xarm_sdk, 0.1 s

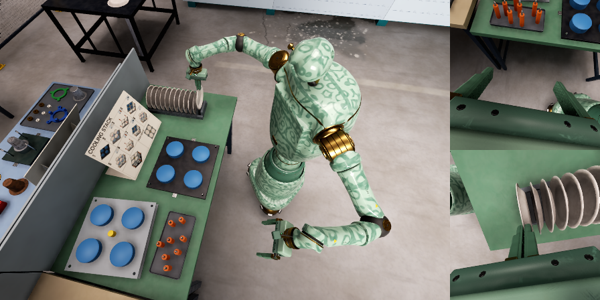R 454 -453 201, 4 9 -100, 88 -47 -1, 1. L 420 445 239, 58 -27 -76, -53 -84 -11, 110. Base. Camera 574 502 1127, -13 -47 -87, -95 30 -2
right.set_servo_cartesian([454.4, -452.9, 200.7, -179.7, -5.4, 62.1])
right.set_gripper_position(10)
left.set_servo_cartesian([420.2, 445.2, 239.5, -171.9, -39.4, -37.7])
left.set_gripper_position(850)
base.move(0.0, 0.0, 0.0)

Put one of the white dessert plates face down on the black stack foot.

right.set_servo_cartesian([458.8, -443.0, 249.3, -179.5, -5.3, 62.2])
right.set_gripper_position(0)
left.set_servo_cartesian([420.1, 445.3, 239.3, -171.9, -39.4, -37.7])
